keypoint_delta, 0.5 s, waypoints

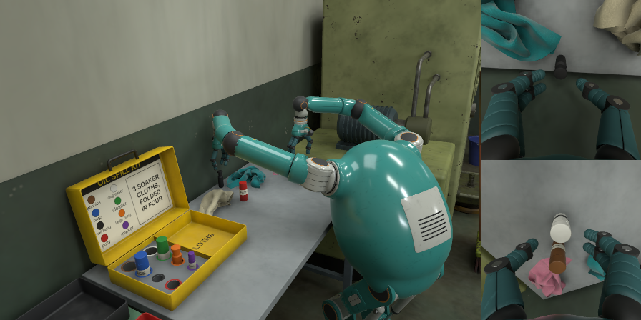R 246 635 1655, 0 100 0, -84 0 -54, 71, tips 0 -45 145, 12 43 147, -12 43 147. L -138 672 1662, -9 99 6, -53 0 -85, 47, tips 0 33 146, 12 -32 147, -12 -31 147. Base. Camera 1643, -2 37 93, 100 6 0

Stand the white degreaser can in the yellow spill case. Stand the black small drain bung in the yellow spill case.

R500512501489500494511500508t500509500i500493500m500493500 L499509500502499503497499495t500499500i500500500m500501500 B500500500
